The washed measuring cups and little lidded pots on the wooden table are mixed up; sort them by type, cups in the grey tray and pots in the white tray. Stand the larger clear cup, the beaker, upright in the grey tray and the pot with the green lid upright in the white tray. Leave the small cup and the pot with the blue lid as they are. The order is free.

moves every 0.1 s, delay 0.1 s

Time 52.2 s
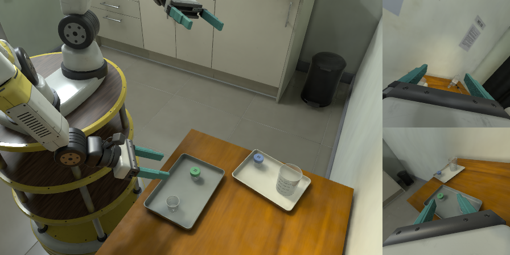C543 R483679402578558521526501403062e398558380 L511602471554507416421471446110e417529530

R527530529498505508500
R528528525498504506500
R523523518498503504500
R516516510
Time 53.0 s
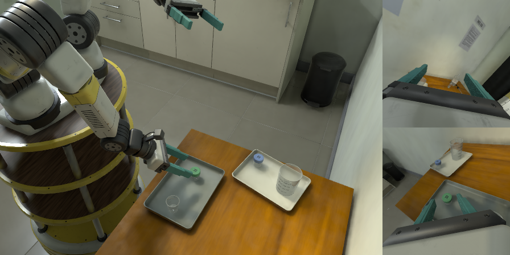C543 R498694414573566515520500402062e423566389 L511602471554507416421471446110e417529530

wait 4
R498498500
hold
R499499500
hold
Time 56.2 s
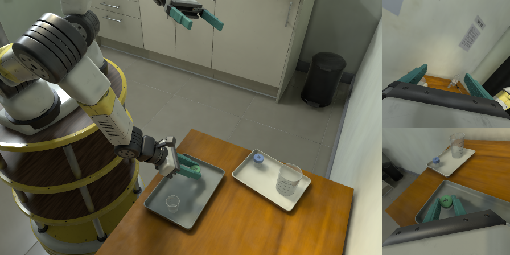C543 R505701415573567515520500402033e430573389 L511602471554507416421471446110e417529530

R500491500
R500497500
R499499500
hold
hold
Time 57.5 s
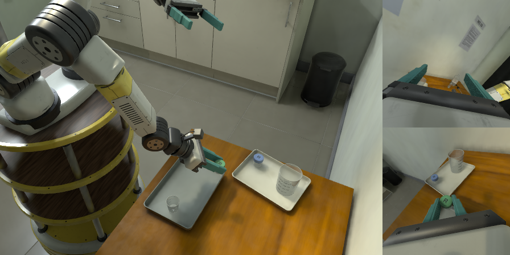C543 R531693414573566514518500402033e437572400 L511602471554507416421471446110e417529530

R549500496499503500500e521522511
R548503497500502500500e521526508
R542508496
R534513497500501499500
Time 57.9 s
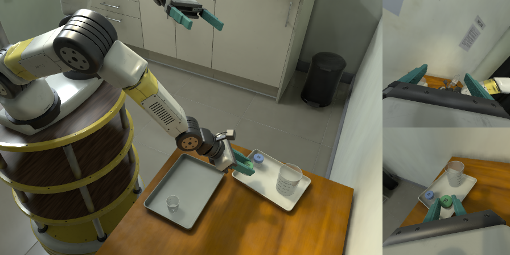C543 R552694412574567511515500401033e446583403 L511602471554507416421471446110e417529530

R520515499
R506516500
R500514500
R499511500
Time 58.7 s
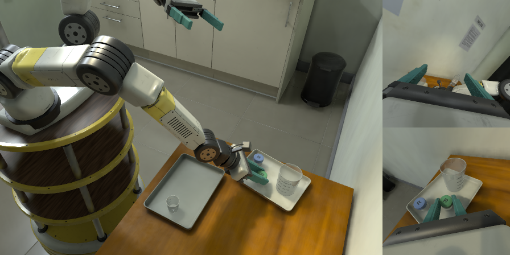C543 R560705411574566511514500401033e451593403 L511602471554507416421471446110e417529531

hold
hold
R499499500500500500523
hold
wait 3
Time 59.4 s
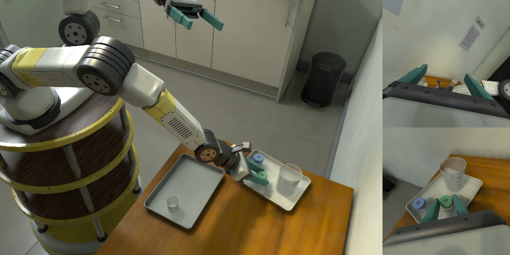C543 R560705411574566510514500401056e451593403 L511602471554507416421471446110e417529530

hold
R497497500
R494493500
R491488499
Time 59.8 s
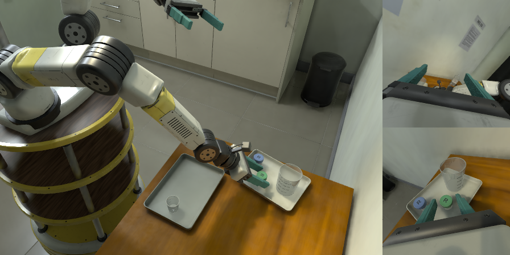C543 R559703411574566511514500401056e450592403 L511602471554507416421471446110e417529530

R487483498
R486484498
R490488499
R494493499
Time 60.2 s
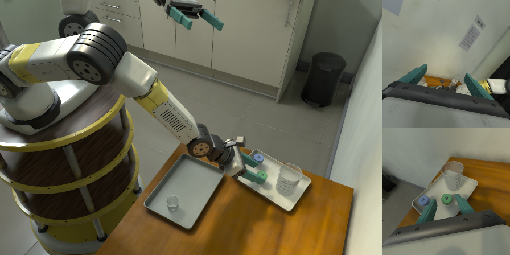C543 R554697411574566510514500401056e447585403 L511602471554507416421471446110e417529530

R497497500
hold
hold
hold
R498494499500500500540
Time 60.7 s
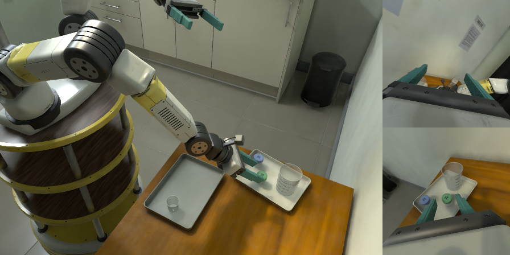C543 R554697410574566510514500401056e446584403 L511602471554507416421471446110e417529531

R498487497500501500540
R507479494500502500540
R518475491500504500540
R527475488500507499529
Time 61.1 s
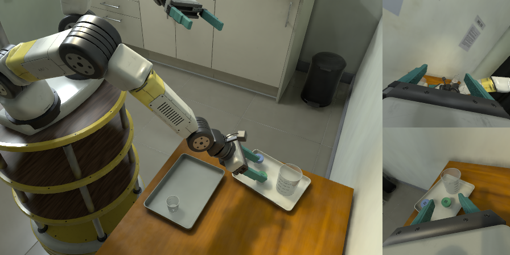C543 R558689408574566508511500401093e445581403 L511602471554507416421471446110e417529530

R531479489500508499500
R525489492500506500500
R516498496
R507500498
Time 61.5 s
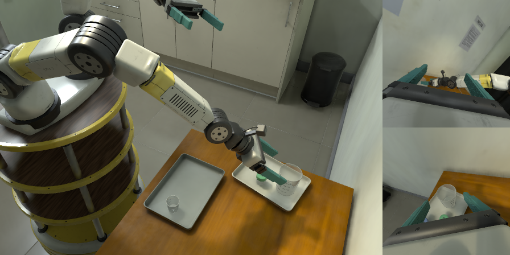C543 R569684404575566502502500400100e448584406 L511602471554507416421471446110e417529530

hold
hold
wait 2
R499500501
hold
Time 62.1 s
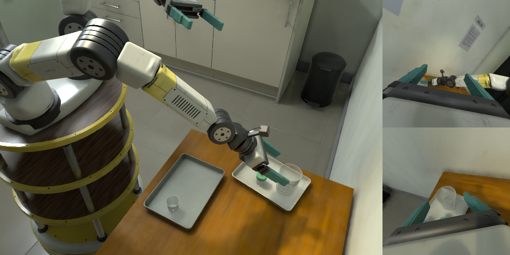C543 R569684404575566502502500400100e448585406 L511602471554507416421471446110e417529531

hold
hold
R503505500
R509512500
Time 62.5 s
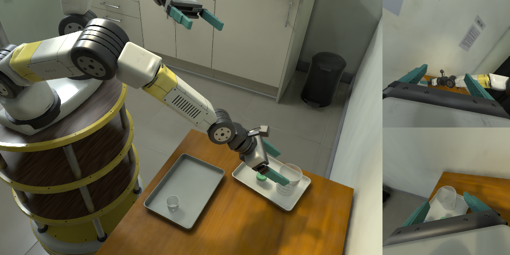C543 R570685404575566502502500400100e449586406 L511602471554507416421471446110e417529531

R514520500
R517523500
R516521501
R513516500
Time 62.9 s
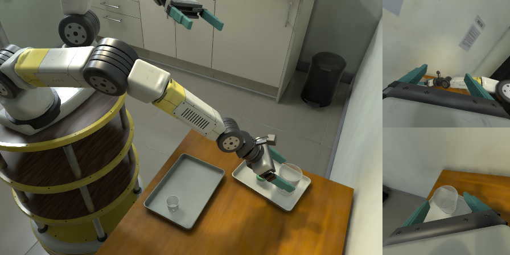C543 R577695404575566502502500400100e454599406 L511602471554507416421471446110e417529530

R509511500
R505506500500501499500
R502502501
hold
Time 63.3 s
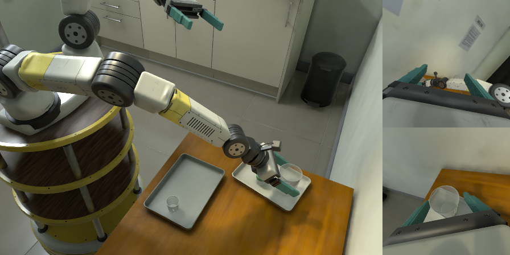C543 R581698404575566501502500400100e456604407 L511602471554507416421471446110e417529530

hold
R498499500
R498499500500500500463
hold
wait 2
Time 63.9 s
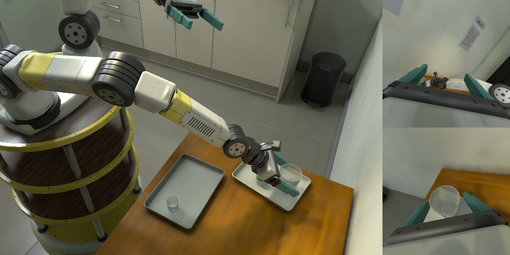C543 R580699404575566501502500400090e456604407 L511602471554507416421471446110e417529530

hold
hold
R499498500
R499494500
R499489500
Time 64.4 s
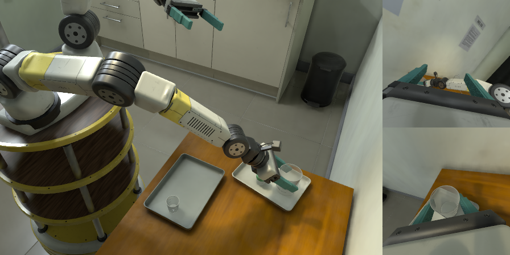C543 R581698404575566501502500400066e455604407 L511602471554507416421471446110e417529530

R499486501
R499484501
R498489501
R498496500
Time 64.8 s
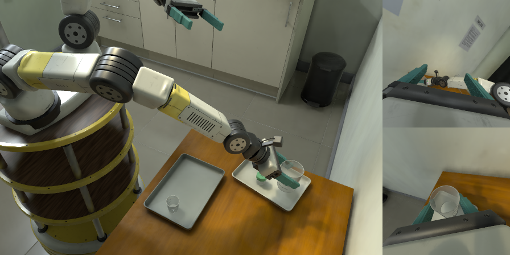C543 R581693404575566501502500400066e454600406 L511602471554507416421471446110e417529530

hold
hold
R497490501
R492480501
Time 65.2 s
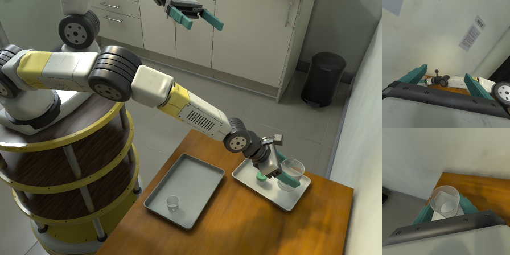C543 R580692404575566501502500400066e454599406 L511602471554507416421471446110e417529530

R478475503
R463478505
R452484505
R447492505500501501500
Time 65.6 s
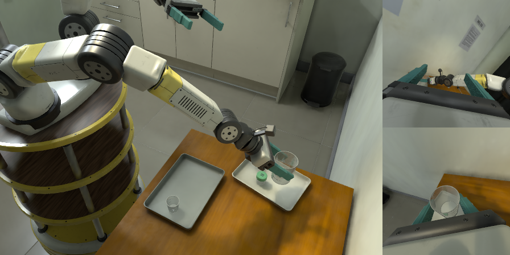C543 R569683406576565501502500400066e448580411 L511602471554507416421471446110e417529531

R444498505
R444502505500502500500
R444505505
R445507505500501501500
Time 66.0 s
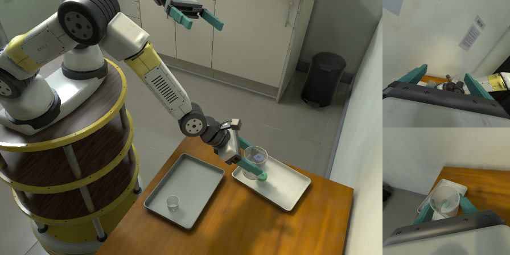C543 R545682408576565500500500400066e442565420 L511602471554507416421471446110e417529531

R445509505500501501500
R445511505500501500500
R448514505500501500500
R454518505
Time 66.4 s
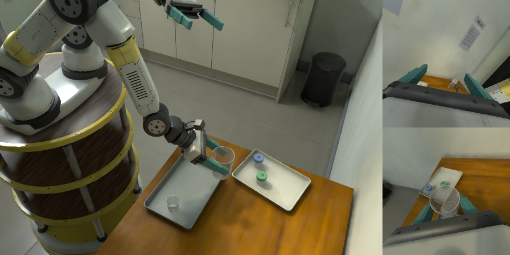C543 R521686410575566498498500400066e438560424 L511602471554507416421471446110e417529530

R470519504
R485519501
R494517500
R498513500
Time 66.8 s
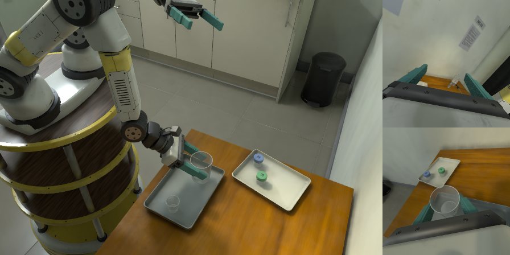C543 R510695411575566498498500400066e442565424 L511602471554507416421471446110e417529530

R500508500
R499505500
R499502500
hold
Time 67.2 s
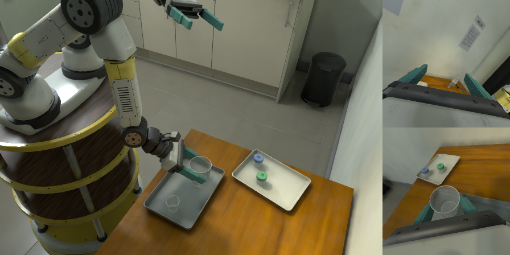C543 R510698411575566498498500400066e444567424 L511602471554507416421471446110e417529531

hold
hold
R499500500500500500524
hold
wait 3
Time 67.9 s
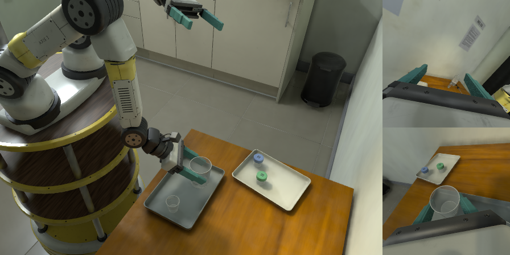C543 R510699411575566498498500400083e444568424 L511602471554507416421471446110e417529530

hold
R499499500
hold
R498497500
R496492500
R492485500
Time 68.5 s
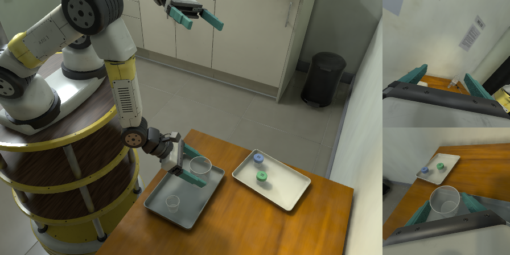C543 R510698411575566498498500400090e443566424 L511602471554507416421471446110e417529530

R488477500
R484469501
R480461501
R479460500
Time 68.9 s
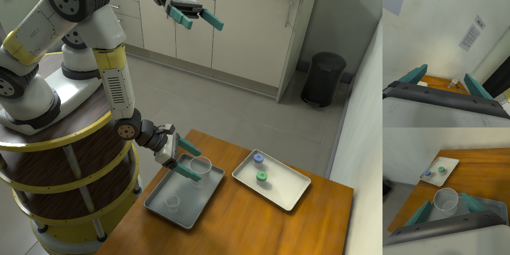C543 R504687412575566498498500400090e432554424 L511602471554507416421471446110e417529530

R480463500
R484471500
R489481500
R494489501
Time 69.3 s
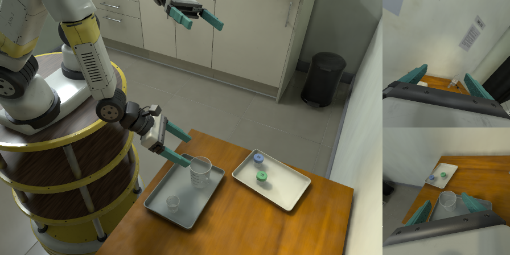C543 R497672412575566498498500400090e418543424 L511601471554507416421471446110e417529530

hold
hold
hold
hold
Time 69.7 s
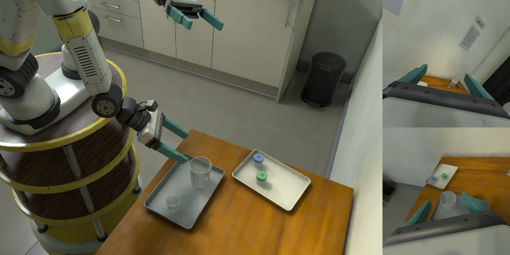C543 R496670412575566498498500400090e417543425 L511602471554507416421471446110e417529530

hold
hold
hold
hold
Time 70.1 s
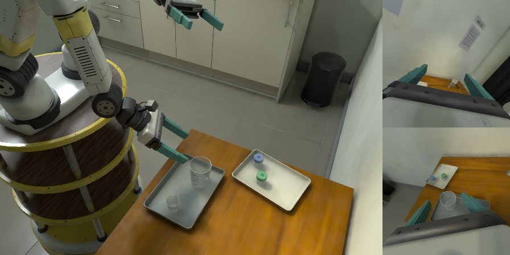C543 R496670412575566498498500400090e417543425 L511602471554507416421471446110e417529530

hold
hold
hold
hold
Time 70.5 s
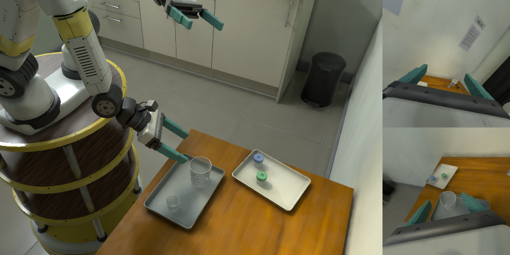C543 R496670412575566498498500400090e417543425 L511602471554507416421471446110e417529530

done
